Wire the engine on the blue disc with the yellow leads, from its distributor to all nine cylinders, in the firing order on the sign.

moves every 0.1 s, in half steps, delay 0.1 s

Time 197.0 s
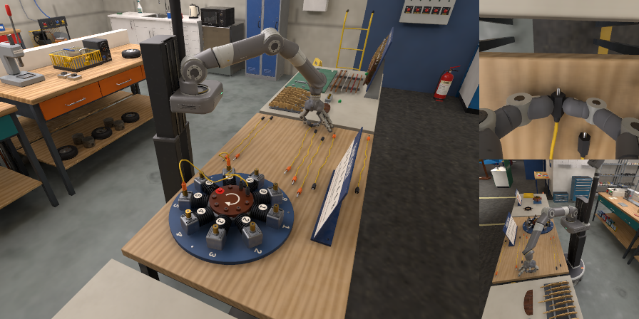C534 R606706645503600499590497456008t500482657i530612667m500513659r470614666e533577610

R498410492502502503500t500503499i500499501m500496499
R493378476503510505500i500497502m500496498
R484376452503518505500t500504499i500495503m500495498r500502498e469410458
R478384434500524504500t500505498i500494503m500493497r500501499e463410452
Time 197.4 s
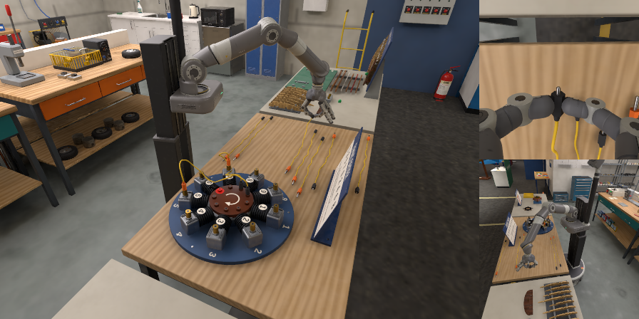C534 R604683639501600501587499450008t500482657i530609669m500513660r470612668e528561605

R476388422499530503500i500494504r500501500
R472390419499532503500t500506497i500493504m500491496r500501499
R472392419499532503500i500493504m500490495r500500499
R475392420501530502500r500497502
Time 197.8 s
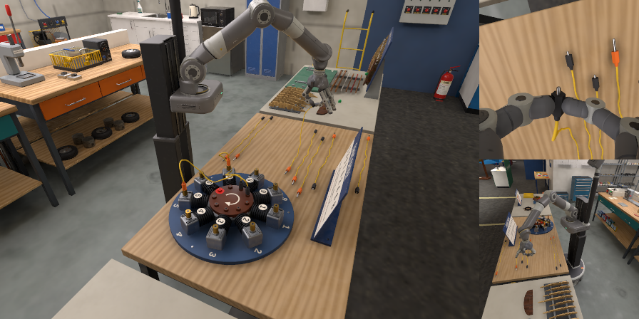C534 R599659622501600501573500431007t500483658i530601673m500513660r470610669e516541595

R474392418501530502500i500495502r500493504
R473392416499532503500i500496502r500492505
R472392419499532503500
R475392420499532503500i500498501r500495502
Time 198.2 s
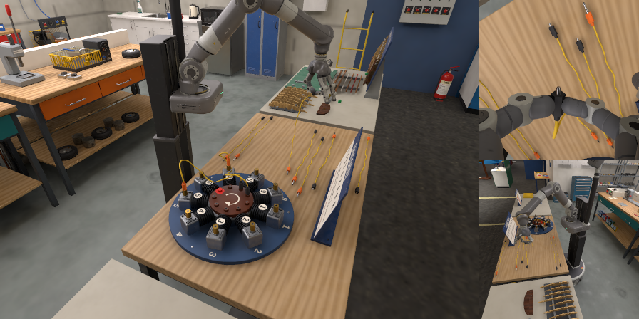C534 R593635605501600501555500416007t500483658i530596676m500513660r470602673e502528589

R474392418499532503500
R473392416499532503500r500497501
R474390418499530503500r500495502
R474392418499530503500
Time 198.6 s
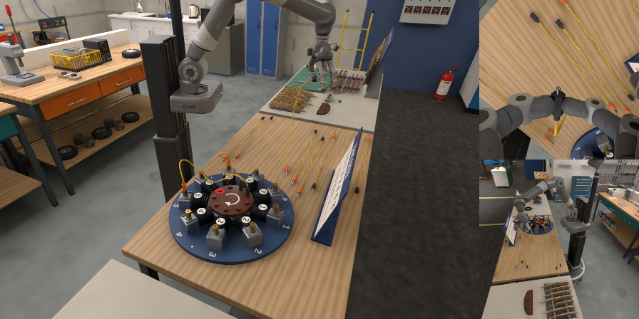C534 R587611587501600501533500406007t500483658i530595676m500513660r470598675e490519585

R472392419499532503500
R463400415499532503500
R446414411500534504500
R426440411501534506500
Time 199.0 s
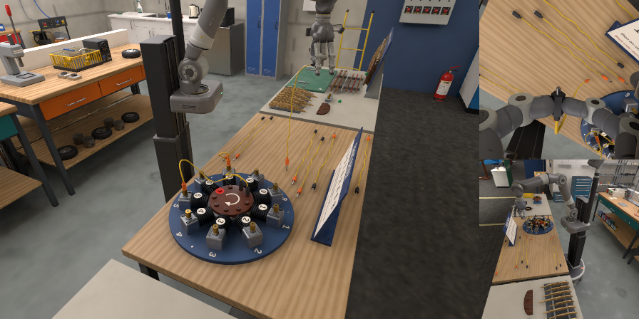C534 R579590569500600501509501400007t500483658i530595676m500513660r470595676e481515583

R408466412501534509500
R396486412502532511500
R393496414502532511500
R398510411501530509500
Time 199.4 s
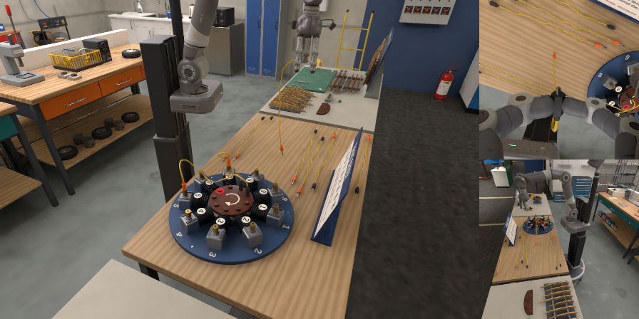C534 R557585550495600503484502401007t500483658i530595676m500513660r470595676e468510582

R409526402502524508500
R431546396501518506500
R459566392499510503500
R479578395498504501500
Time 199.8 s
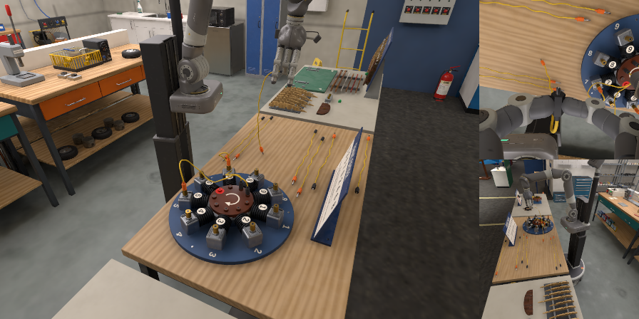C534 R542595527493600505470503405007t500483658i530595676m500513660r470595676e465510578

R488584394497502499500
R492586394496500498500e541524447
R494586393497500495500
R494584393497500495500
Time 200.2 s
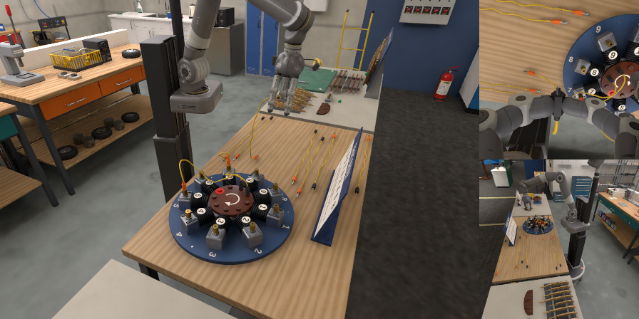C534 R539614504494600505470502405007t500483658i530595676m500513660r470595676e475516566

R492584394495500496500
R493584396495500496500
R492586394497500495500
R494586393497500495500
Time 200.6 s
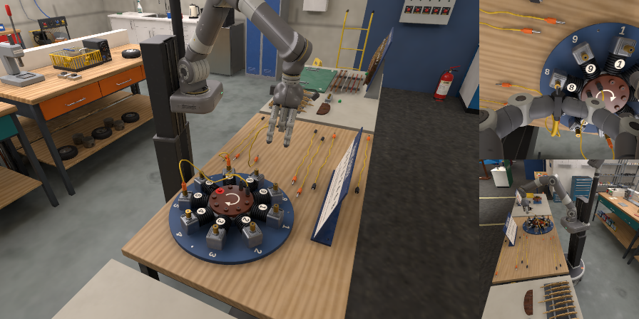C534 R537633481496600503470502405007t500483658i530595676m500513660r470595676e485526551

R494586393495500496500
R493586396495500496500
R494586397495500496500
R495586404497500495500
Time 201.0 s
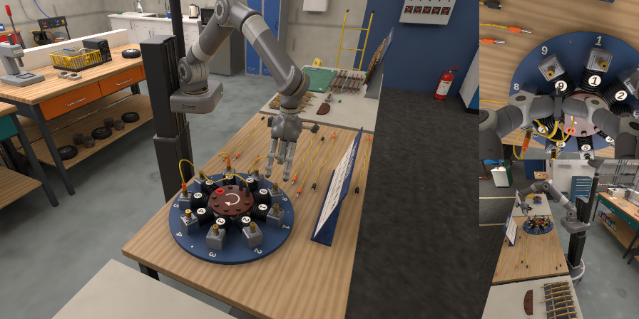C534 R536652458498600502470502405007t500483658i530595676m500513660r470595676e491542533

R495586415
R495584427495500496500
R496582440
R497572455
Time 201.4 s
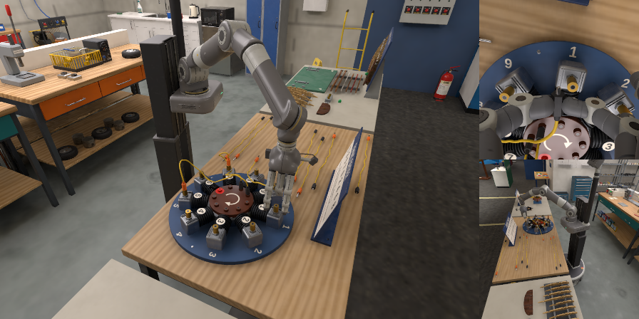C534 R534670441500600501470501405007t500483658i530595676m500513660r470595676e493560520

R500558468
R501538481
R500516493
hold
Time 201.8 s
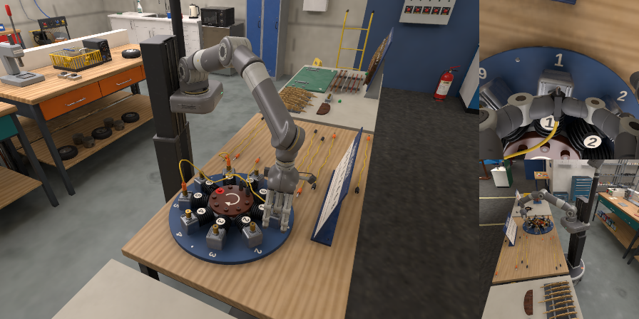C534 R534680436500600501470501405007t500483658i530595676m500513660r470595676e493568516

hold
hold
R503504501
R504508500
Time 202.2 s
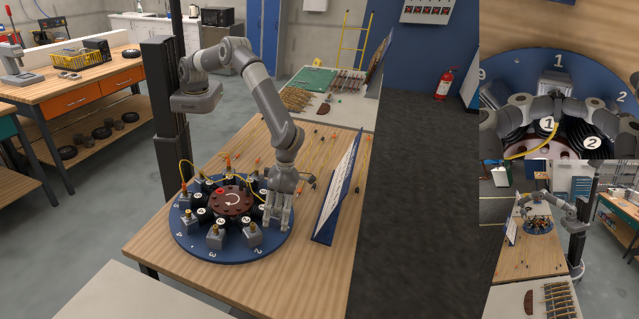C534 R534680436500600500470500405007t500483658i530595676m500513660r470595676e493568516

R503512501
R501518502
R500522500
R498524501
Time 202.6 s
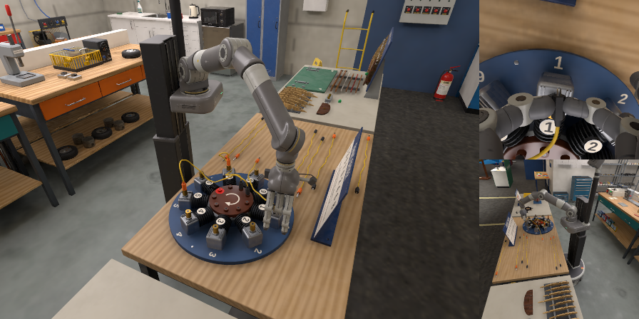C534 R535681436501600500470500405008t500483657i530595676m500515660r470595676e494569515

R494524501
R495522503
hold
R498504504
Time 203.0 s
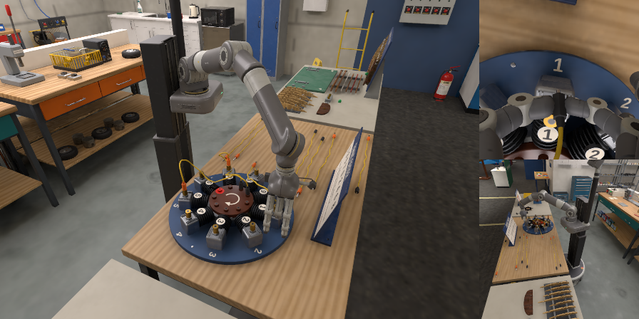C534 R535685436500600500470500405009t500483657i530595676m500515661r470595676e494571515

hold
hold
hold
hold
Rt500505498m500487493
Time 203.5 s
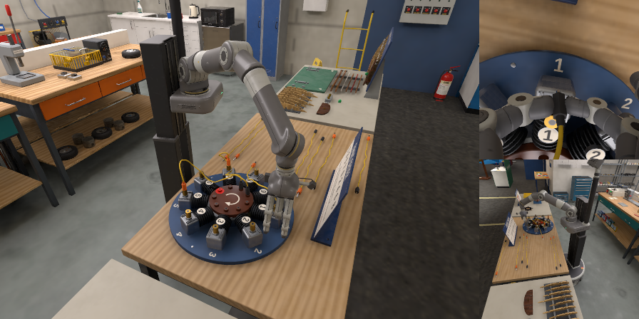C534 R535685436500600500470500405009t500483657i530595676m500515661r470595676e494571515

hold
hold
hold
hold
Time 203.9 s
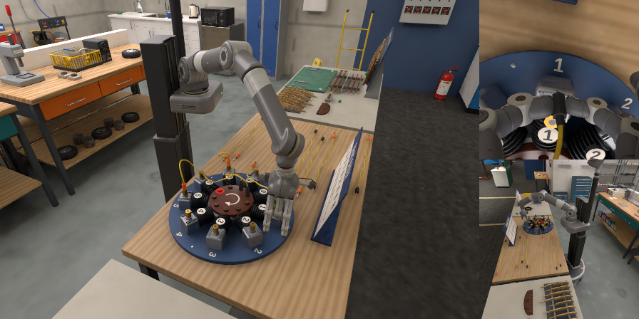C534 R535685436500600500470500405009t500483657i530595676m500515661r470595676e494571515

hold
hold
hold
Rt500508497i500502499m500484491r500502499
Rt500515492i500506497m500473482r500506497
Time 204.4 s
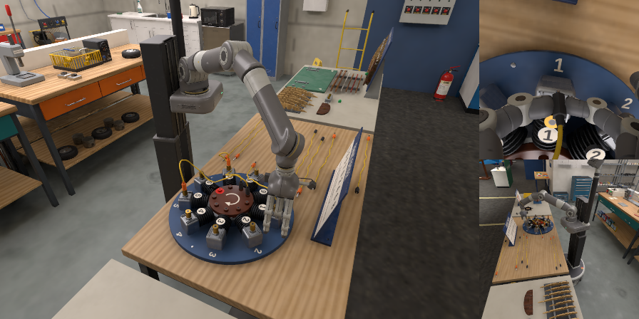C534 R535685436500600500470500405009t500483657i530595676m500515660r470595676e494571515

Rt500523486i500505498m500463470r500505498
R498500501t500524485i500501499m500462469r500501500
R502496499i500497501m500462469r500497501
R508486498r500496502
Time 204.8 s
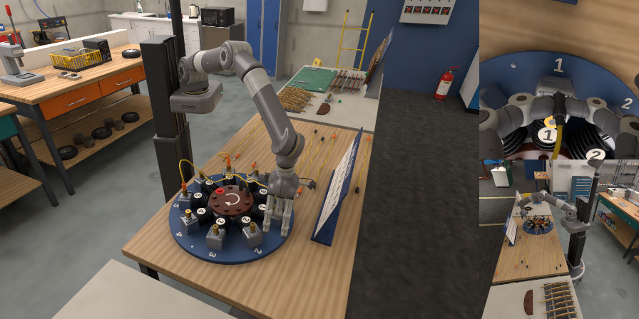C534 R535685436500600500470500405008t500484657i530598675m500514660r470598675e494571515

R510458497i500498501m500462468
R508428498i500498501r500498501
R504412500
R498410501
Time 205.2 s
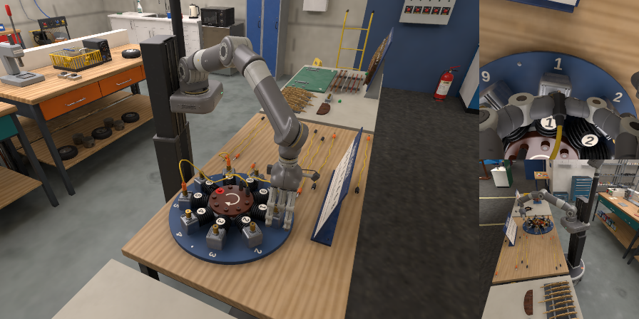C534 R536671436501600500470500405008t500484657i530595676m500514660r470595676e494565517

R485416506500508504500
R466426513501516509500
R444450523503526512500e487454521
R425476529505534516500
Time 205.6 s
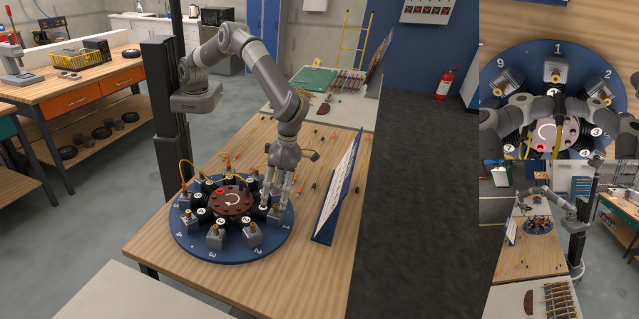C534 R529655439495600500459498409008t500484657i530595676m500514660r470595676e491554522

R419502532508536518500
R424522532511532519500
R437546531512524521500
R449562527514516520500
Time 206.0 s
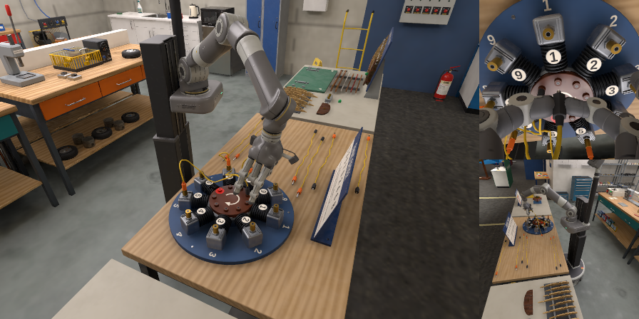C534 R512659446483598509439497421008t500484657i530595676m500514660r470595676e491552524

R463572524514508520500
R473574520513502518500
R482572517513500515500
R485562513510500513500
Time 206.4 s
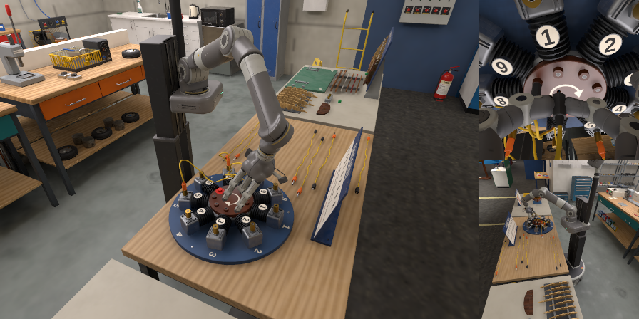C534 R506675451471594520436497423008t500484657i530595676m500514660r470595676e496564519

R491544508
R497524502501500502500
R500508500
hold
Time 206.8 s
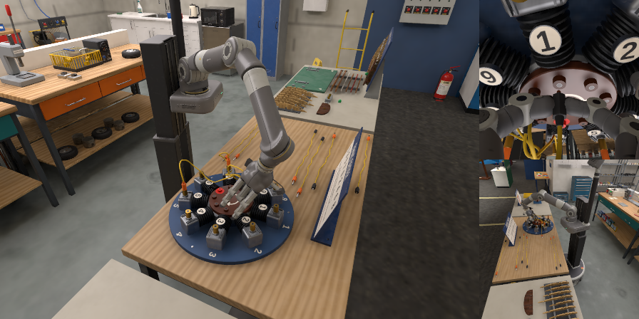C534 R504681452468592522436496423008t500484657i530595676m500514660r470595676e497570517

R500500500
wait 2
R500504500
R498510501500498500500
R498512501
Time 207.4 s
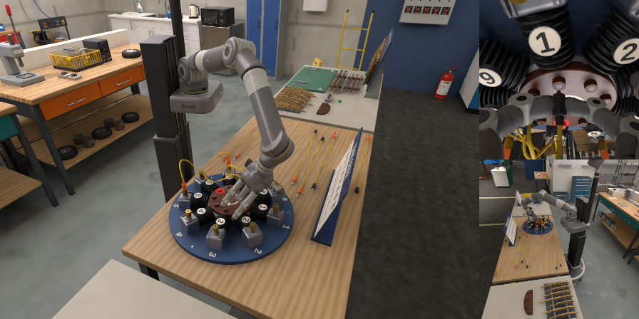C534 R504682451468592522437496423008t500484657i530595676m500514660r470595676e497570517

R501510502
R500510500
R501512502
R501514502
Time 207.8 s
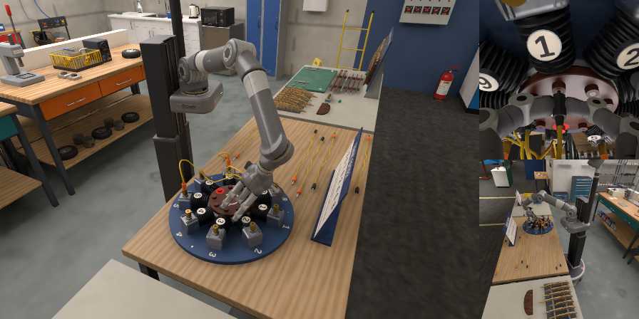C534 R504684451468592522437496422008t500484657i530595676m500515660r470595676e497571517

R501516502
R501518502
R501522502
R501524502
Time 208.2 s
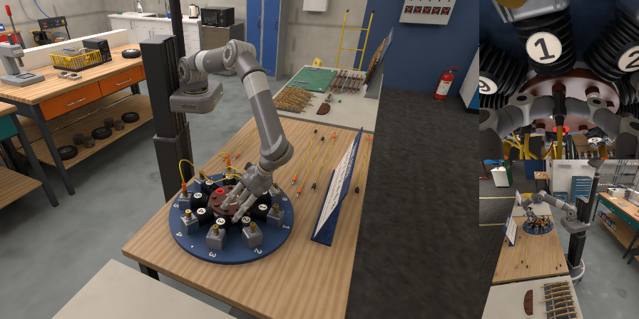C534 R504686451468592521437496422008t500484657i530595676m500515660r470595676e497572517

R501522502t500523484m500462470
R500528500
R500532500
R501502497500500500500
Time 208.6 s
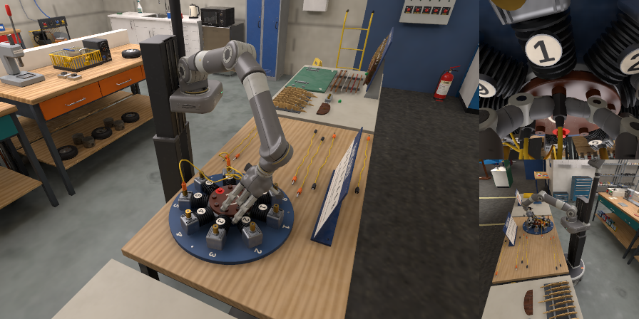C534 R504686452468592521437496422008t500483656i530595676m500515659r470595676e497573516

R502502499
R502504499501500502500
hold
hold
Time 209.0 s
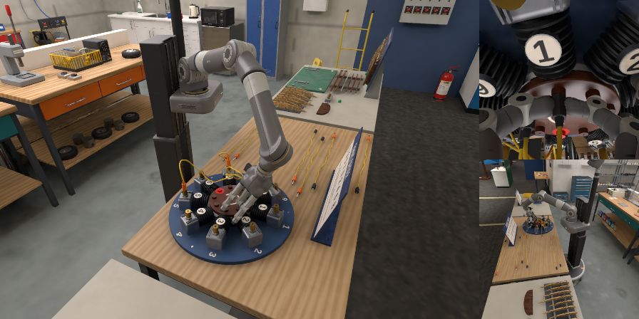C534 R504686451468592521437496422008t500483657i530595676m500514660r470595676e497572517

hold
R500500500
hold
hold
hold
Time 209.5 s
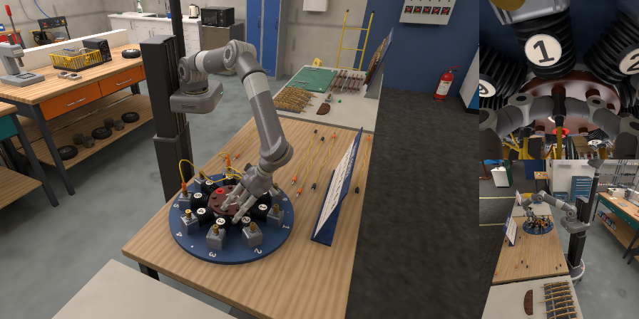C534 R504686451468592521437496422008t500483657i530595676m500514660r470595676e497572517

Rt500521487m500466476
Rt500509495m500484492
Rt500499500m500499500
Rt500498500m500501500
Rt500497500m500502500
Rt500496500m500503500
R500502500t500493500i500512494m500507499r500512494
Ri500520489m500507499r500517491
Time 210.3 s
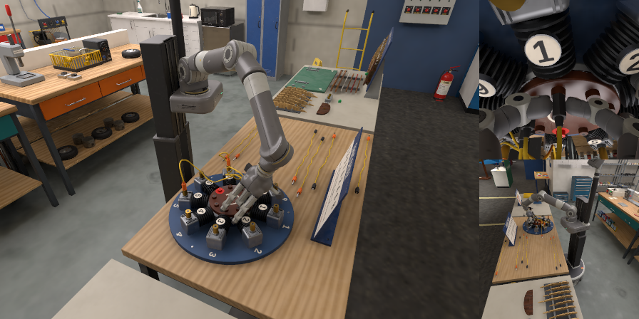C534 R504686451468592521437496422015t500479657i530595676m500518660r470595676e497572517

Rt500497501i500520488m500504500r500517490
Ri500516489r500516489
Ri500511491r500514489
R502492499i500508494r500511492
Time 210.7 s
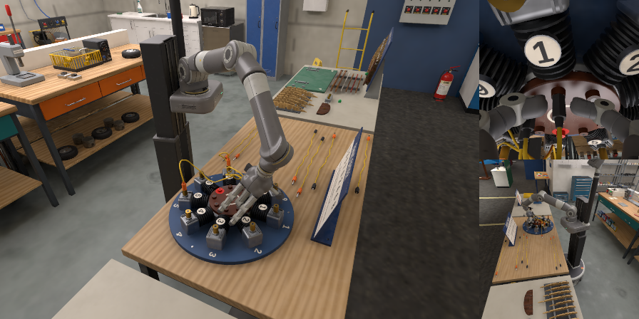C534 R504686451468592521437496422025t500475658i530618662m500523660r470616664e497572517

R506482499i500505496r500506495
R512460493504500495500
R517436486509500492500r500501499
R520416479512500489500
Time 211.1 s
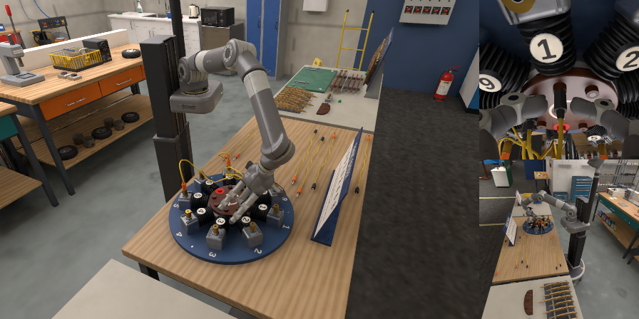C534 R506680450470592523437499422025t500475658i530625657m500523660r470624658e496570516

R525406479515500482500
R524400482517502481500
R521402484516500484500
R524410502511490487500
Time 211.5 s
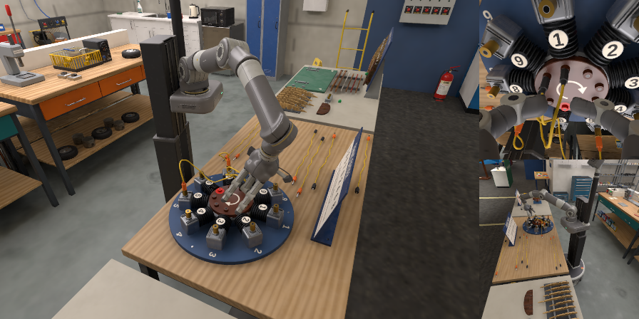C534 R511659446481593533438515423025t500475658i530625657m500523660r470624657e489570512

R531422526504476491500
R537444552497460495500
R543472570493450495500
R548488579490442494500
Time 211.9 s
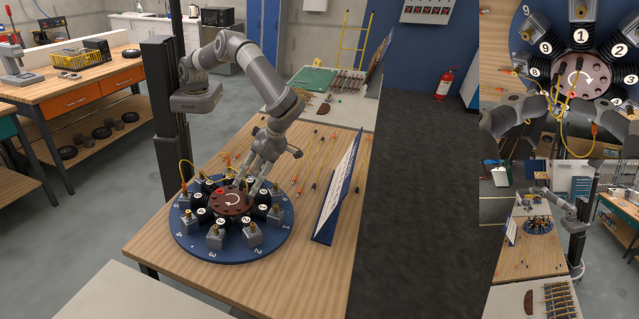C534 R519644453480594529458519411025t500475658i530625657m500523660r470624657e492555522

R548492583489438493500
R543498583491438492500
R534506584494438490500
R524520581496438489500
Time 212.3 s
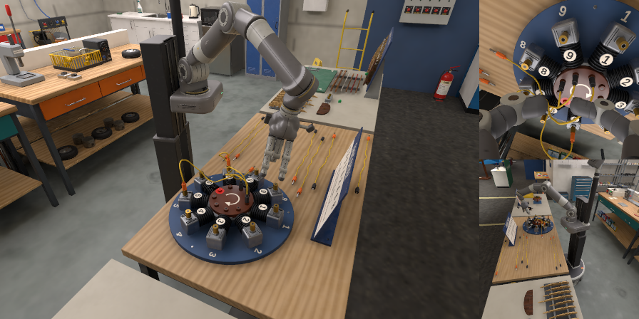C534 R528643471477597512504513401025t500475658i530625657m500523660r470624657e492537540

R512530581495438487500
R501542582496438486500e461450541
R490552582499438487500
R478560575502440487500
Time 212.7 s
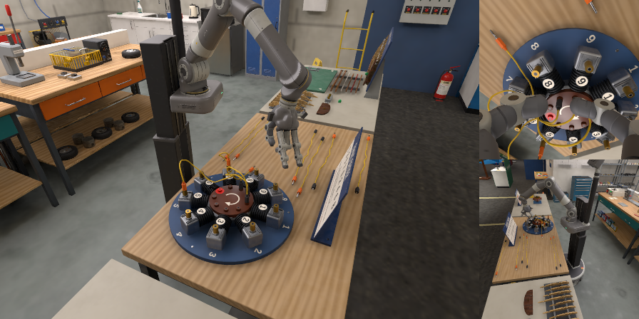C534 R530651489484599499552507415025t500475658i530625657m500523660r470624657e485526550

R470566573502444487500
R465570568503446489500
R462572566503448489500
R461572561506452490500
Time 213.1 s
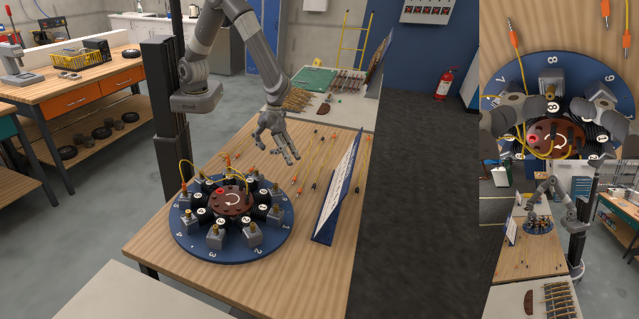C534 R524666505494600495584502445024t500475658i530625657m500523660r470624657e479523551

R463570560507456492500
R463570556505462493500
R464570553505468493500
R468562544504478495500
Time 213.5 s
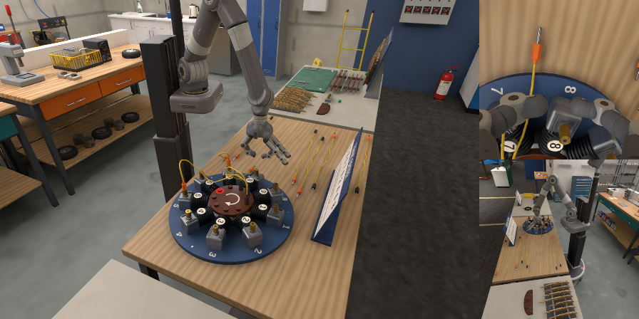C534 R516682518501600498597498475024t500475658i530625657m500523660r470624657e479526545

R474548531503488498500
R483530519502494499500
R493512508
hold
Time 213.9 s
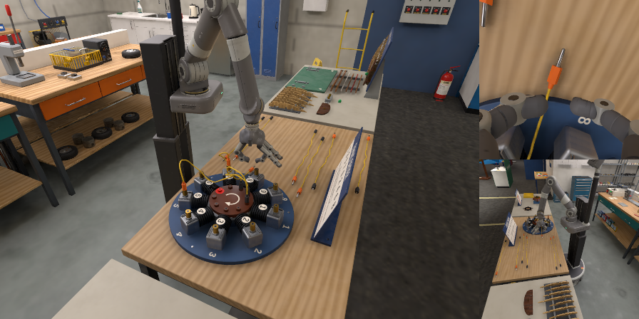C534 R511692524503600500599497484024t500475658i530625657m500523660r470624657e481529541

hold
R500502500500502500500
R499512505498516501500
R500524512498530501500
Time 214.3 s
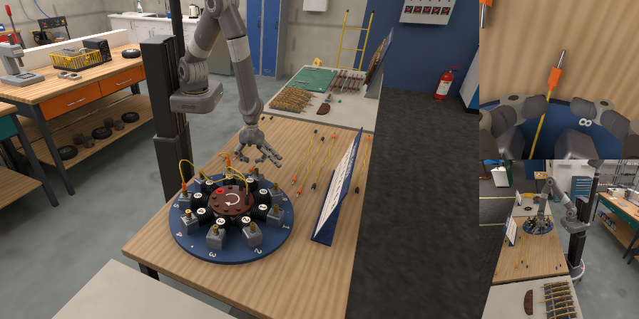C534 R511693525503600500598497479024t500475658i530625657m500523660r470624657e483530542

R502540515500538500500
R499550514500538500500
R500548507497522499500
R501538502497506499500
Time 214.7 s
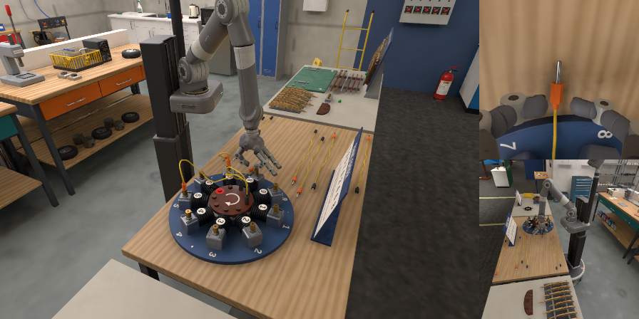C534 R511703527503600498590497456024t500475658i530625657m500523660r470624657e493537541

R501526502
R500516500500500500500t500504500m500496500
Rt500505500m500495500
R500502500t500505500m500495500
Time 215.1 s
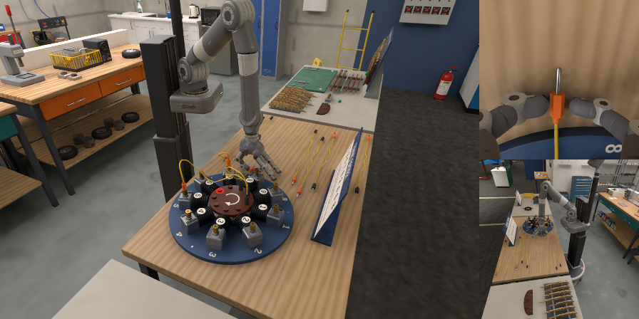C534 R511707527503600498589497455019t500477658i530625657m500520660r470624657e496540540

Rt500504500m500495500
Rt500503500m500495500
Rt500498500m500499500
Rt500500499i500499501m500497498r500499501
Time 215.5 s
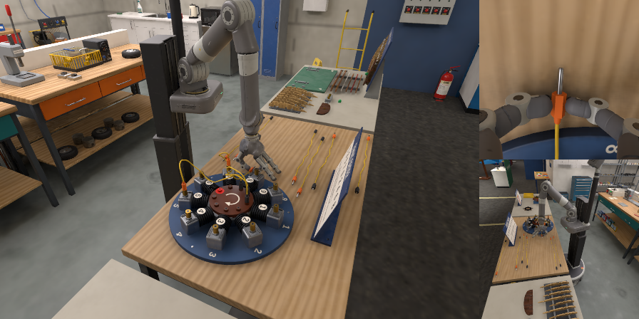C534 R511707527503600498589497455013t500480658i530625657m500517661r470624657e496540540

Rt500503498i500495504m500493496r500493506
Rt500505497i500491507m500491495
Ri500492507r500492506
Rt500506497i500492506m500492496r500492506
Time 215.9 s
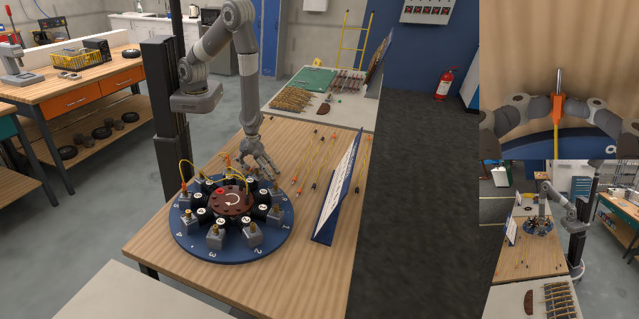C534 R511707527503600498589497456011t500480657i530617663m500515659r470618663e496540539

Ri500492506r500492506
Ri500492506r500492505
Ri500492505r500492505
R498496501i500493505r500492505
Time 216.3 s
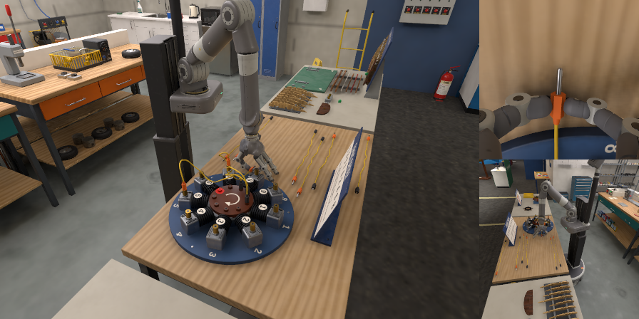C534 R511706527504600498589496456011t500480657i530612668m500515659r470611668e495540539

R499488498i500495503r500492505
R503458494i500494503r500492505
R506428487i500498501r500492505
R511412475i500496502r500493503
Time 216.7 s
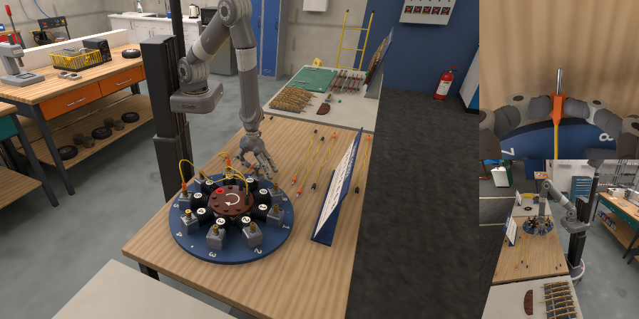C534 R512697526503600498589496455011t500480657i530605672m500515659r470601673e489533543

R516410463i500494503r500496502
R521412456i500495503r500498501
R522414455501500502500i500496502m500492497r500497501
R522414455i500497501r500497501
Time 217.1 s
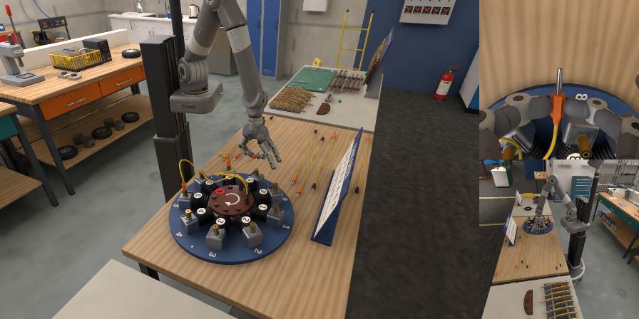C534 R516678517503600498589497456011t500480657i530600674m500515659r470597676e477522550

R524414454501502502500
R526420448t500506497i500498501m500491496
R529426442501500502500i500497501
R532438431
